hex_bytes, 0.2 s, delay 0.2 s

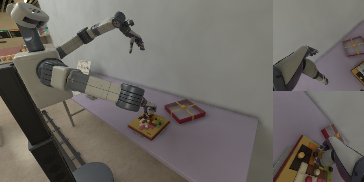R 41 584 786, 10 99 -12, 77 0 64, 9, tips 16 30 124, 16 62 125, 6 45 66, -10 42 59, -21 41 53. L -12 138 955, 0 100 0, -78 0 -63, 96, tips 15 12 123, 21 -106 124, 4 -106 125, -13 -107 122, -28 -104 102. Base. Camera 622, -5 43 90, 99 11 0

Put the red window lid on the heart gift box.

7B883A6FD80D82984CB327FF7AC8008058538008008068128017F78117FD802814800800800800800800000800800800800800800800800800800800800800800800800800800
